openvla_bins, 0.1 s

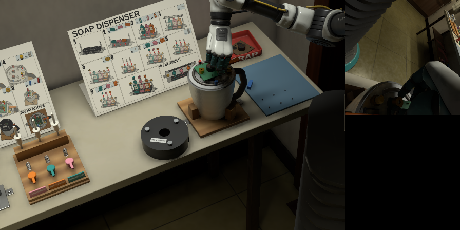R 147 -141 1771, -11 71 69, 5 70 -71, 5, tips 15 32 125, 15 62 125, 6 43 74, -10 41 66, -22 39 60. Base. Camera 2150, -7 -71 -70

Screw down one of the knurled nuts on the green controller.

128 128 128 130 139 139 0 129 132 126 129 124 126 128 128 126 128 128 127 129 128 126 128 128 128
